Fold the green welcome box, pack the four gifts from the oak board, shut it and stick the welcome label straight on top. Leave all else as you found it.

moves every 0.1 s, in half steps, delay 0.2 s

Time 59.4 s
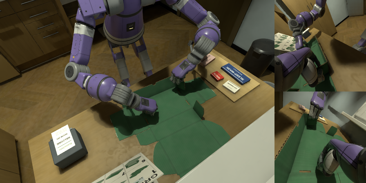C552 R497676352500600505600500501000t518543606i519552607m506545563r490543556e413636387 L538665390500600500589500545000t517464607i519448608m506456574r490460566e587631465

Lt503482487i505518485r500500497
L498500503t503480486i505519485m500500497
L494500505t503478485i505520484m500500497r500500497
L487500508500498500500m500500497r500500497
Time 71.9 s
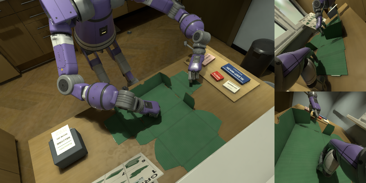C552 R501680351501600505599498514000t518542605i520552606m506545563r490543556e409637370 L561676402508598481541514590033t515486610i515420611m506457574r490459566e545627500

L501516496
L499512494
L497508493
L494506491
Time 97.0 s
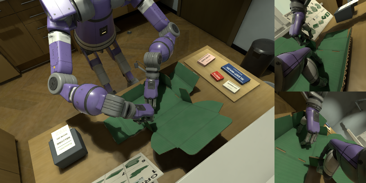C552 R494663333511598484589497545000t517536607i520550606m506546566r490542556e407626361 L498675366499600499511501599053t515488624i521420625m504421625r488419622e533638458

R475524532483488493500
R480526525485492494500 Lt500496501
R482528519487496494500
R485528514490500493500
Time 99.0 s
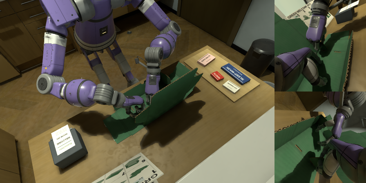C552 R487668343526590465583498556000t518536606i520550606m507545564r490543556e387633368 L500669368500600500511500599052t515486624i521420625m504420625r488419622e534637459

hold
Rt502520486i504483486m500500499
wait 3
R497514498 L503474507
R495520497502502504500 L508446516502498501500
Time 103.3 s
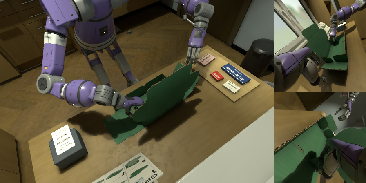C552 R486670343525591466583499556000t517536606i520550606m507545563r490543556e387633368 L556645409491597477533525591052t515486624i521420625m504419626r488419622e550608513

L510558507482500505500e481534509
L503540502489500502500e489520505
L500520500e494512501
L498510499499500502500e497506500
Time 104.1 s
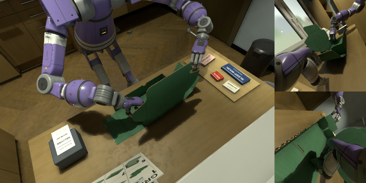C552 R486670343525591466583499556000t517536606i520550606m507545563r490543556e387633368 L560659411486591462532541586052t515486624i521420625m504419626r488419622e546615515

hold
L498498499
L497498500
hold
L500500500
hold
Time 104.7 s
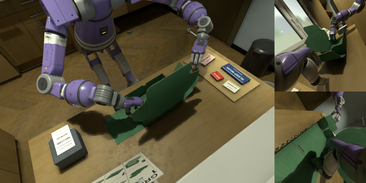C552 R486670343525591466583498556000t517536606i520550606m507545563r490543556e387633369 L560659412486591462532541586052t515486624i521420625m504419626r488419622e547615515

hold
L482504480497504500500
L464502460493510503500
L452484449492518504500
L450462450492522504500
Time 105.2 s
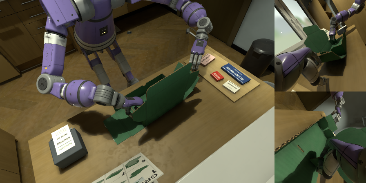C552 R486670343525590466583498556000t517536606i520550606m507545563r490543556e387633369 L557659409484591461533542584052t515486624i521420625m504419626r488419622e546616514

L445458449492524504500
L436466445491526506500
L434482441491526506500i501499501
L432494440491526506500
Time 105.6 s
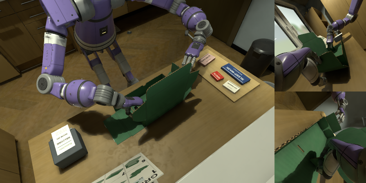C552 R486670343525591466583498556000t517536606i520550606m507545563r490543556e387633369 L544652397474587459546549574052t515486624i521421625m504419626r488419622e547623502

L434510441491524506500e491532430
R500508497 L437522444493526507500i500498500
L462522464497524505500
L483520479500524500500i500498500
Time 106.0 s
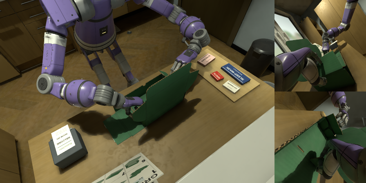C552 R486670343525591466583498556000t517536606i520550606m507545563r490543556e387633369 L531652387464584459555554563052t515487624i521420626m504419626r488419622e546629491

Rt502519489i504482484 L496524488505520493500
L498530489511514488500i500499500
L496534492517508480500i500501500
L495532494519502477500
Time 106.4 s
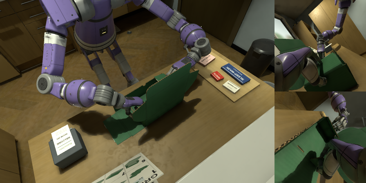C552 R486670343525591466583498556000t517536606i520550606m507545563r490543556e387633369 L527657382459585466565553554053t515487624i521419626m504419626r488419622e544632479

L496520495511500484500m500501500
L500508497505500493500
hold
hold
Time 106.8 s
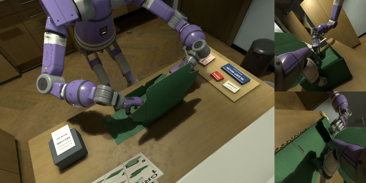C552 R486670343525591466583498556000t517536606i520550606m507545563r490543556e387633369 L527662382469592476572539557053t515487624i521419626m504419625r488419622e545630475

L497512498510500490500t500495501i500505500r500505500
L495520497518500478500
L495520497520498475500t500495500i500500499r500505500
L497518498519498477500t500500499i500501500r500505500
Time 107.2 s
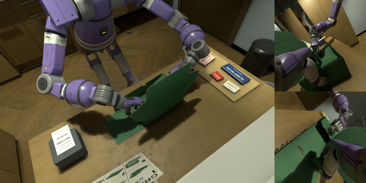C552 R486670343525591466583498556000t517536606i520550606m507545563r490543556e387633369 L527663382474594480574533558049t515485625i521421626m504419625r488421622e545629475

L500516497517500480500t501494499i500505500m500502500
L500514497515500482500t501494499r500501500
L501510498513500485500t501493499i500505499m500503499r500501500
L500508500509500487500t500494499i500504499m500503499r500502500
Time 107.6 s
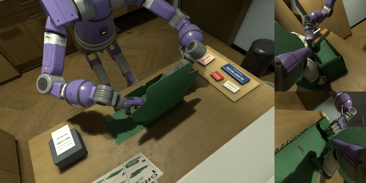C552 R486670343525591466583498556000t517536606i520550606m507545563r490543556e387633369 L527667382490599492578513562043t515481624i521425626m504421625r488426622e547626471

L502506501508500489500t500493499i500504499m500503499r500502500
L502504501506500492500t500493499i500505499m500503500
L503502500505500496500t501493499i500505499r500502499
L503502502t500492499i499507499m500503500r500503499
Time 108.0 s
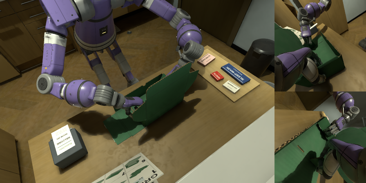C552 R486670343525591466583498556000t517536606i520550606m507545563r490543556e387633369 L527668382500600499578501562035t515476623i521428625m504425624r488427622e547624468

L503502502t500491499i499508499m500503500
L505502503t500491499i499508499
L505500503499500502500t501489498i500510499m500504500
L505500503498500503500t501489497i500511498m500505499r500503500
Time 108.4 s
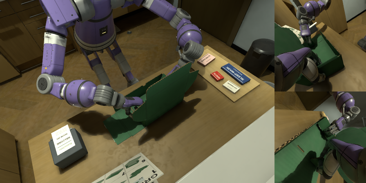C552 R486670343525591466583498556000t517536606i520550606m507545563r490543556e387633369 L528668383500600501578500562030t515472623i521429625m504427625r488429621e547624468

L505500503495500504500t501488497i500513497m500506499
L508500503494500505500t501487496i500514496m500506498r500503499
L508500503494500508500t501486496i500514496r500504499
L508500503494500508500t502485496i499514497m500506499r500504499e504498512
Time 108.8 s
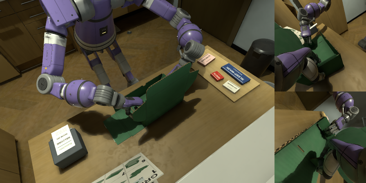C552 R486670343525591466583498556000t517536606i520550605m507545563r490543556e387633369 L528668383498600498578503562025t515470623i521431625m504429625r488430621e547625469

L507498505494500508500t502485496m500505499
L507498505494500508500t502484495i499515496m500506499
L507500505495500507500t502482494i500517495m500507498r501504499
L508500503495500504500
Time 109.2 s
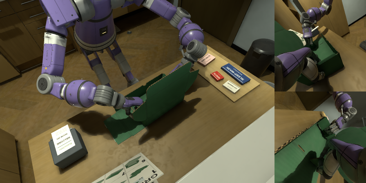C552 R486670343525591466583498556000t517536606i520550605m507545563r490543556e387633369 L529668384492599494578510561021t515468623i521432626m504431625r487431621e548625471

Lt502481493i499519494m500508497
hold
Lt503480492i499519493m501509497r500504499
Lt503478492i500520493
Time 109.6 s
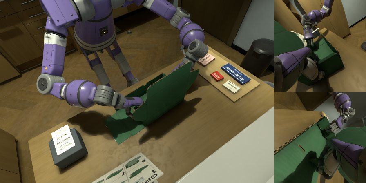C552 R486670343525591466583498556000t517536606i520550605m507545563r490543556e387633369 L530668384489599492578514561018t515466623i521434625m504432625r488432621e548625473

hold
Lt503477491i499521493m500509497r500504499
Lt503475490m500510497r500505499
Lt503474489i498522492m500510496
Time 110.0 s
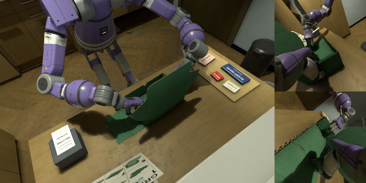C552 R486670343525591466583498556000t517536606i520550605m507545563r490543556e387633369 L530668384489599492578513561017t515466623i522434625m505433625r488433621e548625473

L500498500498498503500
L502498501494498508500t504473488i499523491m500510496r500505499
L502498501492500511500t504472487
Rt504519490i505482483 L502496501491500513500t505471487i499523491m500511496r500506499
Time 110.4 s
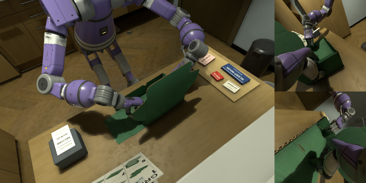C552 R486670343525591466583498556000t517536606i520550605m507545563r490543556e387633369 L530668385487599490577516561015t514465623i521436625m504434624r488434621e548626474

L502496501491500509500t505471486i498524490
Lt505470485r501507498
Lt505469485i499525489m501512495r501508498
hold
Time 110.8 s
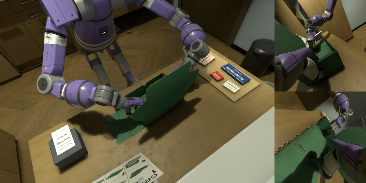C552 R486670343525591466583498556000t517535606i520550605m507545563r490543556e387633369 L530668385482597486576523560013t515464622i520436625m504435625r487434622e547627475

Lt505471486
Lr500508498
hold
L498500499502498497500t503485495i503512496m500505498r500504499
L497502498511498488500t500499500i499500500m500499500r501500500
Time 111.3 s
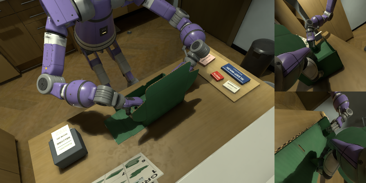C552 R486670343525591466583498556000t517535606i520550605m507545563r490543556e387633369 L530667385482597486577523560010t513462622i516438624m504437624r487436622e547627475

L498502496512498486500t500501500i499499500r501499500
hold
L500500500501500498500
Lm500502500
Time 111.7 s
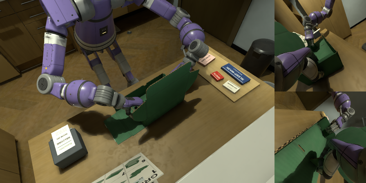C552 R486670343525591466583498556000t517535606i520550605m507545563r490543556e387633369 L530668384488599491577515562015t513466623i516437625m504435625r488435622e548626473

Lt501496499r500500499
L500502500501500498500t503490498i505507498m500503499r500503499
L500502500503500495500t505476491i505516495m501507497r500505499
L498502499503500495500t507465483i503523491m501511495r500506498
Lt505468483r500506498
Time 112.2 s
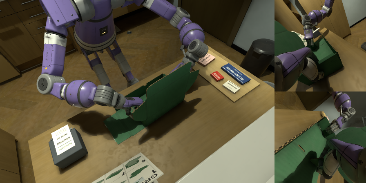C552 R486670343525591466583498556000t517535606i520550605m507545563r490543556e387633369 L530668384490599492578513562015t513466623i517436625m504435625r488434621e548625473

Lt504470484i499521491m500510496r500506498
L500498500498500503500t504473486i500521491m500510497
L502496501494500508500t504474486
L503498500492500511500
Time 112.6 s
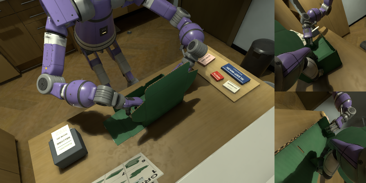C552 R486670343525591466583498556000t517535606i520550605m507545563r490543556e387633369 L530668385492599493578511562003t514458621i518440624m504439623r487438621e548625473

L504498501492498511500
L503498500491498509500
L502498501494500505500i504520491r501506498
L502498501498500503500
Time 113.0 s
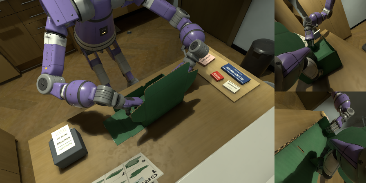C552 R486670343525591466583498556000t517535606i520550605m507545563r490543556e387633369 L530668385484598488577520561003t513458621i516441624m504439624r487437621e547627475

hold
L500500500i497521490m500510495
hold
L498502499503500495500
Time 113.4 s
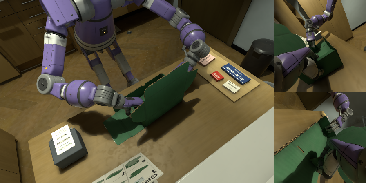C552 R486670343525591466583498556000t517535606i520550605m507545563r490543556e387633369 L530667385482598486577522560003t515458621i524441625m504439625r488438621e547627475

L498504496509498487500
L496506495515498479500i503520491r501507498
L495510497518500478500
L495512497519500477500
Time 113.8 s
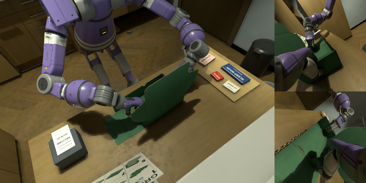C552 R486670343525591466583498556000t517535606i520550605m507545563r490543556e387633369 L530668385488599491578515561003t513458621i517441624m503439624r488438621e548625473

L495518497520500475500t506472485i504518493m501508496
L495524497520500475500
L497530498521498478500
L496534499517498483500t506469483i500517492m501506498r500503499
